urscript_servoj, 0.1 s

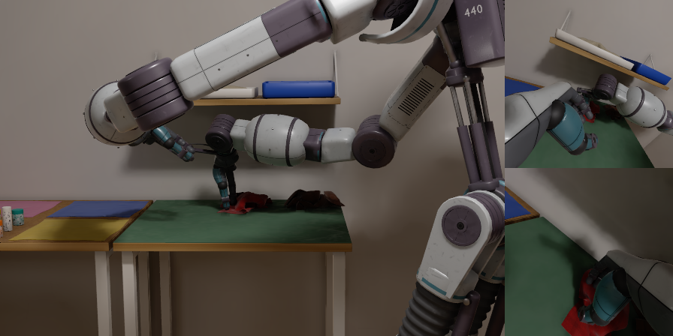R joints 50 4 -31 65 -16 -90 70, 822 -127 784, -7 -7 -99, 67 -74 0, 52, tips 21 21 153, 30 94 155, 6 94 155. L joints 66 45 -64 76 130 -58 -18, 699 134 967, -49 -65 -57, -78 63 -5, 34, tips 21 -31 153, 30 -85 154, 6 -85 154. Torso joints 541. Base. Camera -784 1398 1202, 69 -71 -14, -72 -70 -1
servoj([0.8809, 0.0641, -0.5424, 1.1317, -0.2803, -1.5694, 1.2196]) # right
rq_move(144) # right
set_thumb([0.021, 0.021, 0.153]) # right
set_index([0.030, 0.094, 0.155]) # right
set_middle([0.006, 0.094, 0.155]) # right
servoj([1.1457, 0.7853, -1.1112, 1.3290, 2.2753, -1.0197, -0.3211]) # left
rq_move(182) # left
set_thumb([0.021, -0.031, 0.153]) # left
set_index([0.030, -0.085, 0.154]) # left
set_middle([0.006, -0.085, 0.154]) # left
set_torso([0.541])
set_base([0.000, 0.000, 0.0000])

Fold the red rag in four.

servoj([0.8802, 0.0631, -0.5424, 1.1266, -0.2811, -1.5645, 1.2216]) # right
rq_move(143) # right
set_thumb([0.022, 0.021, 0.154]) # right
set_middle([0.006, 0.095, 0.155]) # right
set_thumb([0.022, -0.031, 0.153]) # left
set_middle([0.006, -0.084, 0.154]) # left
set_base([0.000, 0.000, 0.0001])
